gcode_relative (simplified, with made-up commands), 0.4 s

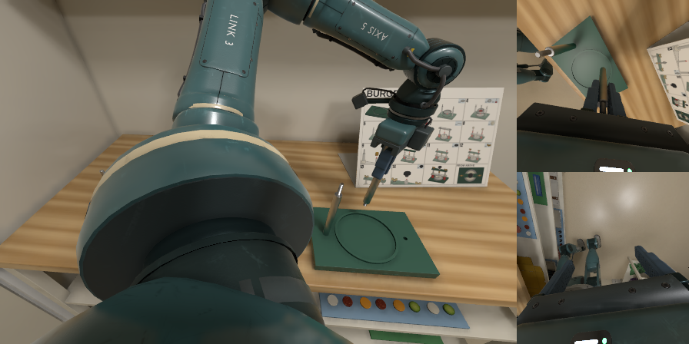R 307 -281 263, 0 0 -100, 0 -100 0, 110. L 413 346 191, 0 1 -100, 91 41 0, 15. Base. Head 72 39. Camera 55 82 482, 23 74 -64, 95 -30 0

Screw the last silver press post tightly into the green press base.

T2 G91 G1 X54.9 Y-63.0 Z-22.1 A0.2 B0.3 C-11.6 S0.0
